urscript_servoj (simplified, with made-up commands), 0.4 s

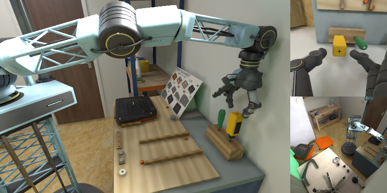R joints -33 74 39 33 -38 80 -86, 744 650 258, 0 1 -100, -77 64 1, 58, tips 0 -42 176, 30 121 160, 0 39 178, -30 121 160. Torso joints 689. Base. Camera 798 -8 588, -60 68 -43, 77 64 -5
servoj([-0.5826, 1.2928, 0.6849, 0.5791, -0.6580, 1.3889, -1.5036])
rq_move(157)
set_thumb([0.000, -0.042, 0.176])
set_index([0.030, 0.121, 0.160])
set_middle([0.000, 0.039, 0.178])
set_ring([-0.030, 0.121, 0.160])
set_torso([0.689])
set_base([0.000, 0.000, 0.0000])

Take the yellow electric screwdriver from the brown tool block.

servoj([-0.5877, 1.3137, 0.6791, 0.5732, -0.6608, 1.3727, -1.5125])
rq_move(158)
set_index([0.030, 0.126, 0.156])
set_middle([0.000, 0.040, 0.178])
set_ring([-0.030, 0.126, 0.155])
set_base([0.000, 0.000, -0.0001])
